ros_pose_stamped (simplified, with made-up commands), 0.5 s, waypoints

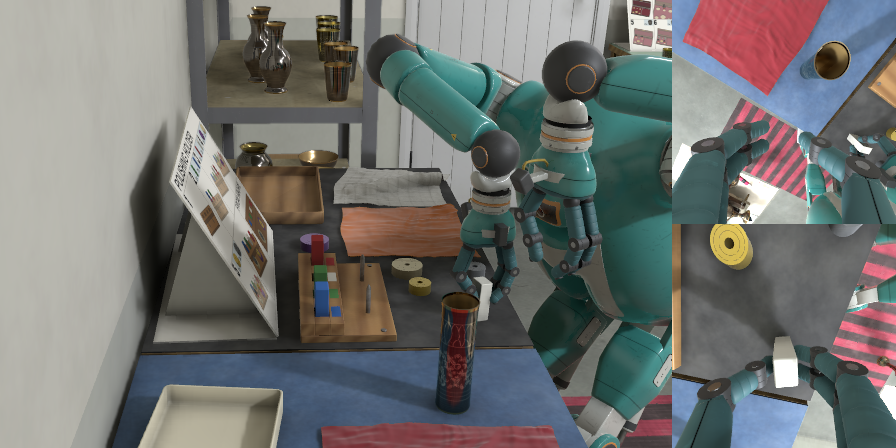R 412 98 48, 1 0 -100, -98 22 -1, 14, tips 0 -15 145, 12 16 146, -12 16 146. L 518 320 225, 0 0 -100, 0 -100 0, 31, tips 0 25 145, 12 -24 147, -12 -24 147. Base. Camera 1267 964 661, -51 -77 -38, -84 55 1
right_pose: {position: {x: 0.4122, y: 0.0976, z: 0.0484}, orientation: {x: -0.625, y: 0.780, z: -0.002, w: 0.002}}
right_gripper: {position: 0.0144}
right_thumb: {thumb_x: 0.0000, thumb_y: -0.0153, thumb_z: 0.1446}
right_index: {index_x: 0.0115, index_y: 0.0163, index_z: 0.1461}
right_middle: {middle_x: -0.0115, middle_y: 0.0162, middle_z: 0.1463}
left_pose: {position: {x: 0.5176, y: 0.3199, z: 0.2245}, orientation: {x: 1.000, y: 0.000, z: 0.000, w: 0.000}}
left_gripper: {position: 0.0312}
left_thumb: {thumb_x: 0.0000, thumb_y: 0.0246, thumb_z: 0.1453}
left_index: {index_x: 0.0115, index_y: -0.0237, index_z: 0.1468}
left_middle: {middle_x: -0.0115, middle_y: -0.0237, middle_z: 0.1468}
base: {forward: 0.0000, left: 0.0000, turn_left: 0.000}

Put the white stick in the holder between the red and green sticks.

right_pose: {position: {x: 0.4271, y: 0.0805, z: 0.0672}, orientation: {x: -0.615, y: 0.789, z: -0.003, w: 0.002}}
right_gripper: {position: 0.0001}
right_thumb: {thumb_x: 0.0000, thumb_y: 0.0144, thumb_z: 0.1274}
right_index: {index_x: 0.0115, index_y: -0.0087, index_z: 0.1341}
right_middle: {middle_x: -0.0115, middle_y: -0.0098, middle_z: 0.1344}
left_gripper: {position: 0.0316}
left_thumb: {thumb_x: 0.0000, thumb_y: 0.0252, thumb_z: 0.1456}
left_index: {index_x: 0.0115, index_y: -0.0241, index_z: 0.1469}
left_middle: {middle_x: -0.0115, middle_y: -0.0241, middle_z: 0.1469}
base: {forward: 0.0001, left: 0.0001, turn_left: 0.000}
